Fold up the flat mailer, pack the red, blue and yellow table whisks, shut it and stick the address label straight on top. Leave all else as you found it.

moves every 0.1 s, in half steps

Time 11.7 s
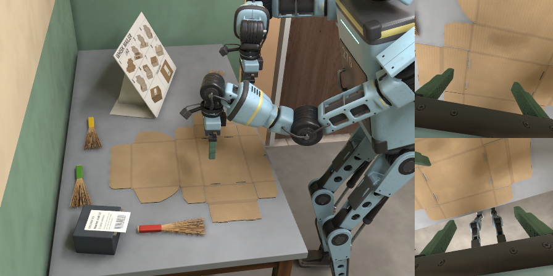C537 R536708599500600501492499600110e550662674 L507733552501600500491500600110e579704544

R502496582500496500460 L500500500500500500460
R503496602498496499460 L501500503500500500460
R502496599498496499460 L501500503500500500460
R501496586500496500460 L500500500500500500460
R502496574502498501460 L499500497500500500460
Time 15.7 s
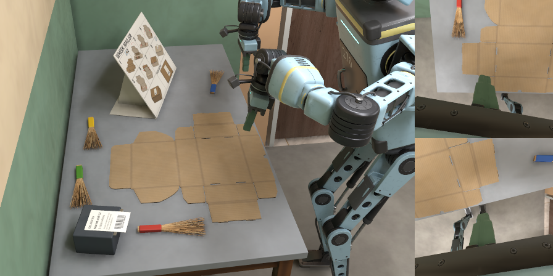C537 R537706634500600500487500599000e565661705 L533700529479598494504507600000e584646467

L571524471509482477500e538478470
L565522477509484480500e534486475
L553516483507484483500e528488481
L544510489505486486500e522490486
L533510491502490490500e514496490
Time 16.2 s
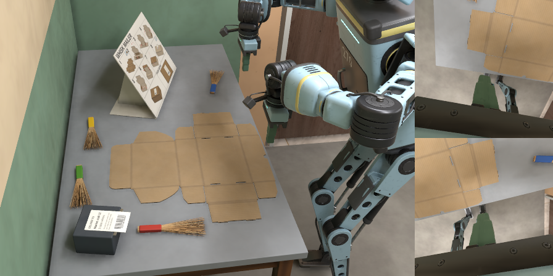C537 R537706634500600500487500599000e565660705 L549705524497600499489501599000e593641461

L521506495503494492500e510498492
L508502498e505498496
hold
hold
hold
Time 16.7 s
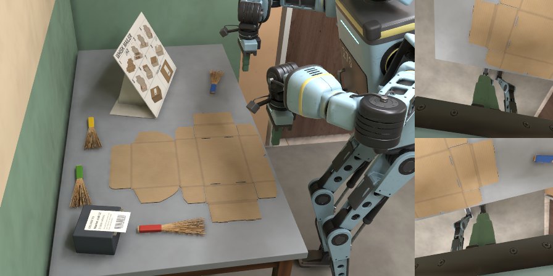C537 R537706634500600500487500599000e565661705 L552706523500600500486500599000e594641460

R500508500 L500508500e499520497
R501526498499500497500e496538499 L500526500501500498500e495560494
R503544499e490570498 L502544501499500497500e490594490
R503554499e488584499 L502554501499500497500e488610492
R499548502500500500500e490574500 L500548500e493600493
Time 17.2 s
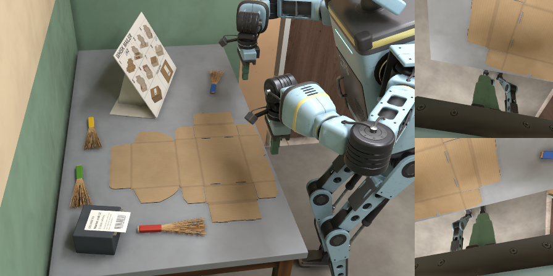C537 R538716634502600500487500599000e563673705 L552716523502600500486500599000e592658458

R499540502e488564499 L498540499e493582495
R500538500e490562498 L500538500e492578497
R498534499e490558498 L500536500e494576498
R498534499499500502500e492556497 L498536499501500503500e496574499
R500532500501500503500e492556497 L497534501e494572501
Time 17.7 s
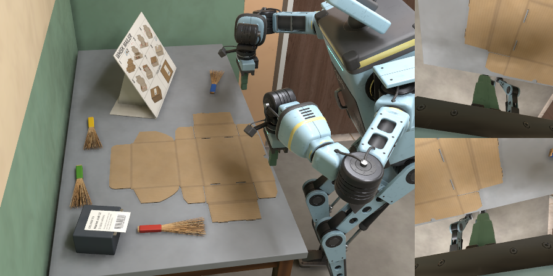C537 R538726634501600500487500599000e561690704 L552727523501600500486500599000e591680457

R500528500501500503500e491554496 L499528502e492572504
R498516499e492542494 L499516502499500502500e491564506
R498504499e495522497 L500504500e494538505
Le499514502
R500500500 L500500500
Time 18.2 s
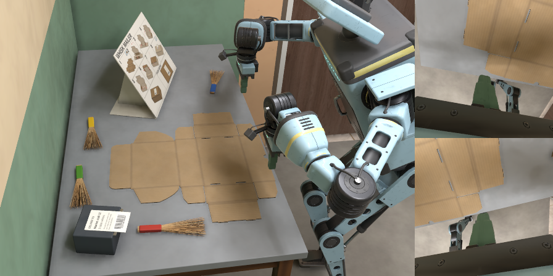C537 R537729633500600500487500599000e559698703 L552729523500600500486500599000e589693458

R500502500500500500500
hold
R502520501e505496506 L500520500
R501554503e513500514 L499556497
R499582504e519518515 L499586494
R501594503e520534509 L498596496
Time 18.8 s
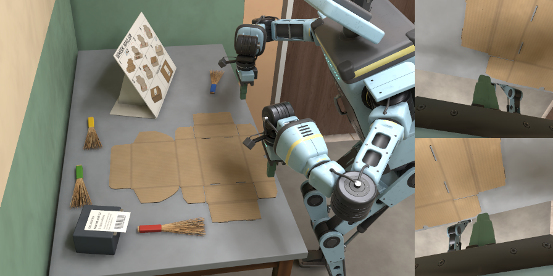C537 R537736634500600500487500599000e561699705 L552737523500600500486500599000e592696458

R501594503e520536506 L498594496
R501592503 L498594496502502501500
R501580503 L498582496
R500554500 L499556497
R500536500 L500534500
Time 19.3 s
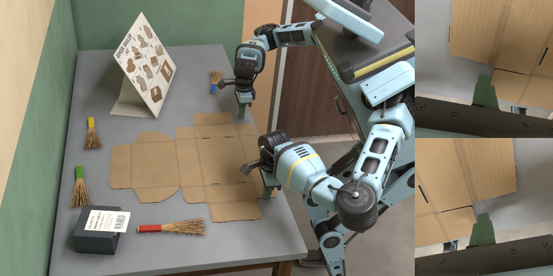C537 R537760634500600500487500599000e566708706 L551761522500600500487500599000e596705459

R500526500 L500524500
R500520500 L502518501
L500510500
hold
R500504500
hold
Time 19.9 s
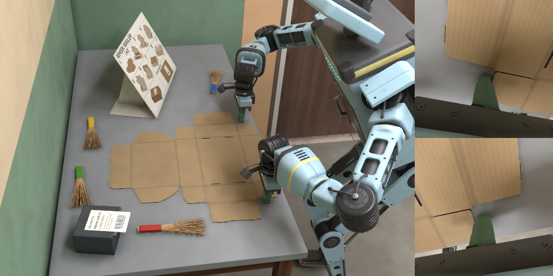C537 R537764634500600500487500599000e566709706 L551764522500600500487500599000e596706459

R500504493 L500506507
R502502480 L496504519
R504502473 L496502527
R503502482 L498502520
L500500514
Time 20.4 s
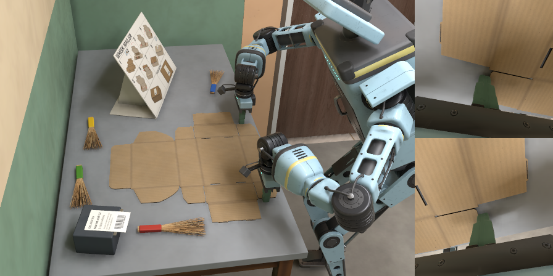C537 R537764632500600501487499599000e565710703 L551764523500600499487501599000e594707461

R502498490 L500498514
R502492490 L499492516
R501482488 L499482516
R503472485 L497472518
R504468481 L498466520
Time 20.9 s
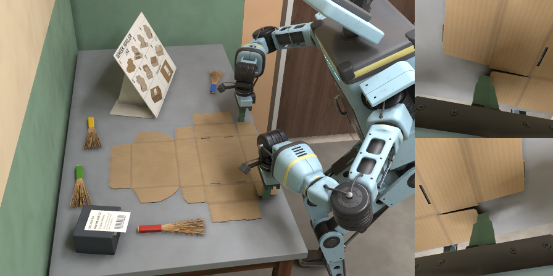C537 R537761632500600502487498599000e564709703 L551761524500600498487502599000e593706461

R503468478 L497468522
R504472476 L498472523
R503490485 L498490513
R500520507 L502520494
R499540519 L504540481504500501500
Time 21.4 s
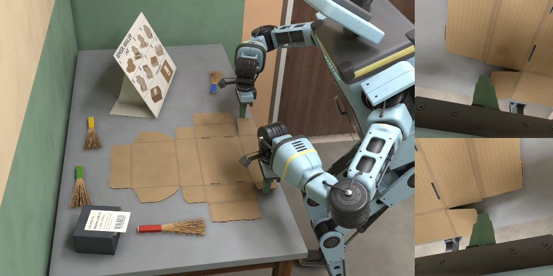C537 R538757631500600501487499599000e563708703 L551757525500600499487501599000e592705461

R500542514 L503542485e518502491
R499530504 L501530496
R500516493 L500516507
R501496488 L498498513
R501476488 L499476512
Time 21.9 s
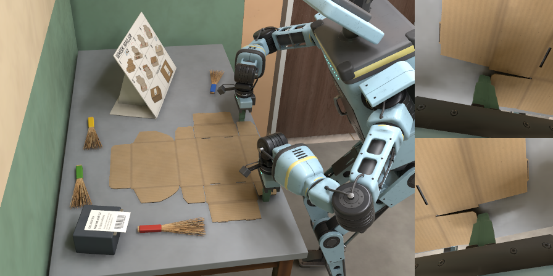C537 R538763632500600501487499599000e565710704 L551764524500600500487500599000e594707461

R503464485 L499462516
R504458481 L498458520
R504458473 L496458527
R504460466 L494460533
R506466463 L494466537
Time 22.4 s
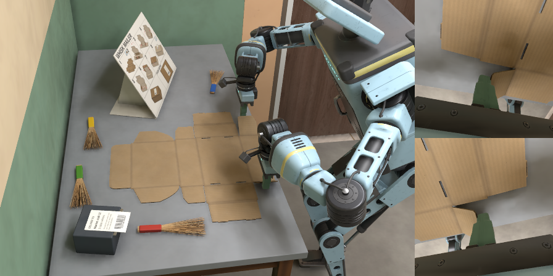C537 R538753627500600501487499599000e560707700 L550753529500600500486500599000e589705463

R506472456 L494472544
R509484445 L491484555
R511502432 L489502568
R511516420e470508431 L489516580e447522563
R514526413e466498426 L488526587e448524571
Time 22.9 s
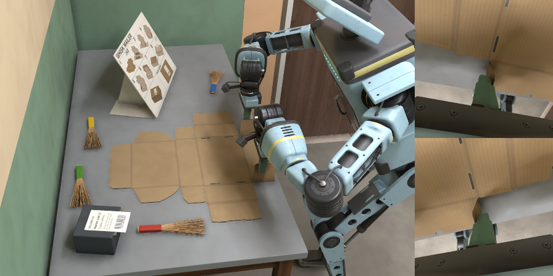C537 R540751611500600500487500599000e553709686 L548751545500600500487500599000e577708475

R511534420 L489534580
R509542441 L492542560
R506544463 L495542538
R504536481 L499536519
R501524491 L500524507
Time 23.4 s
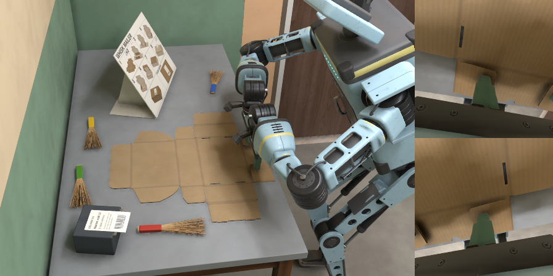C537 R542760597500600501487499599000e550712673 L546760559500600500487500599000e571715487

hold
L501510503
hold
hold
R484474513 L490474483
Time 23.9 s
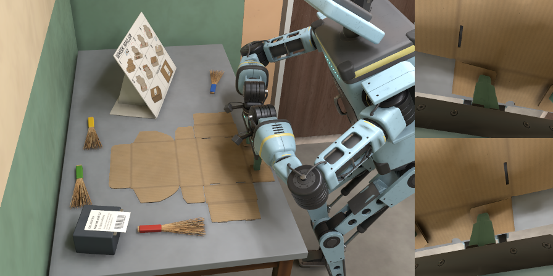C537 R542761597500600500487500599000e550712673 L546761559500600500487500599000e572715487

R466440528 L475440463
R443426536 L455426449
R433438537 L446438445
R421454537 L435454443
R414468540 L430466439e498462479
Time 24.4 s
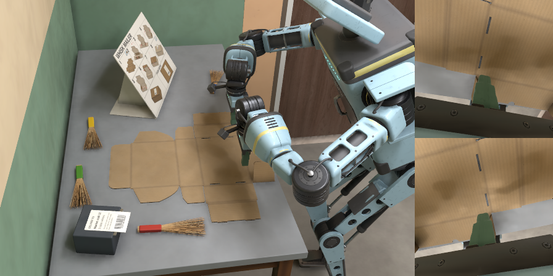C537 R525745607500600500487500599000e547702679 L533746545500600501487499599000e571706480

R413480542 L428478435e501466481
R412486543 L427486433
R409488544 L426490432
R409494544 L425494433
R410504542 L425504436
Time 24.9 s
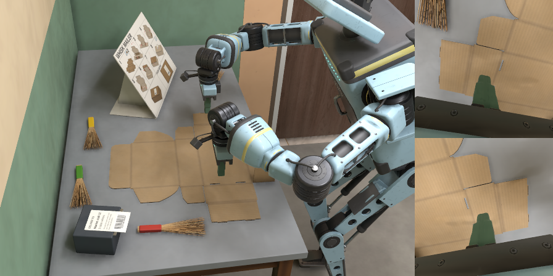C537 R501742619501600500487500599000e546696681 L513742527500600501487499599000e571699477

R411516541501500503500 L426516439
R409524539 L424522438
R414524536 L429522441
R448516522 L456516465
L485506487
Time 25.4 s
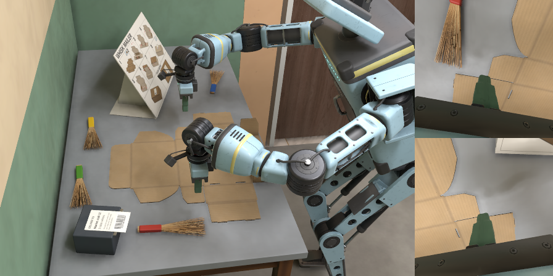C537 R483747627500600500487500599000e544694675 L497747514501600501487499599000e567698482

R500500500 L500500500
hold
hold
hold
hold
R498502499 L499500502
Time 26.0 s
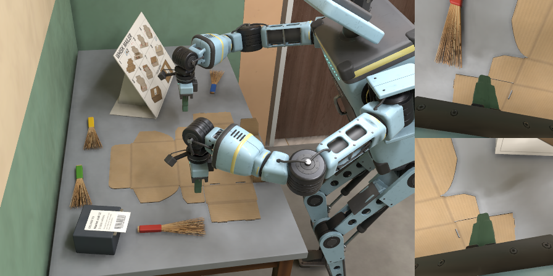C537 R483747627500600500487500599000e544694675 L497747514500600501487499599000e567698482

hold
hold
hold
R500524500 L500526500
R499548502 L500550500e502516504
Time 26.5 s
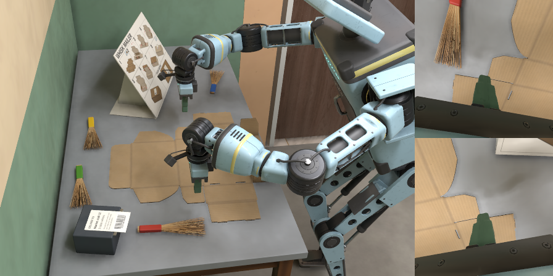C537 R483748627499600500487500599000e544695674 L497749514500600501487499599000e567698482

R498562503 L499564502e504520505
R496556502500498500500 L499556502
R499546502 L502546501
R499534502 L502532501
R500526500 L500526500
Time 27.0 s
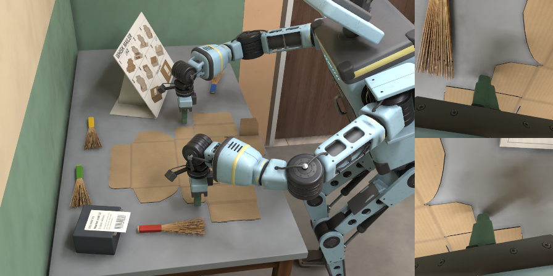C537 R482762628500600500486500599000e545700672 L497762515500600501487499599000e567703484

R502524501 L500524500
R500514500
L499510502500498500500
hold
hold
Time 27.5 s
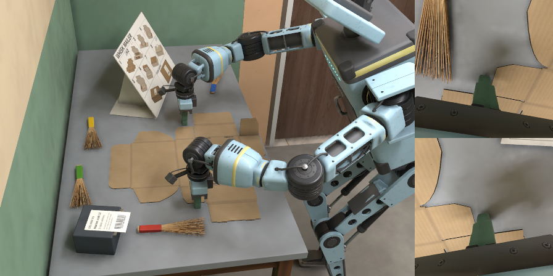C537 R482764628500600500486500599000e545701671 L497764514500600500486500599000e567704485

R502508487 L499506516
R504504473 L496504527
R504504473 L496504527
L498502513
R502502487 L499500512
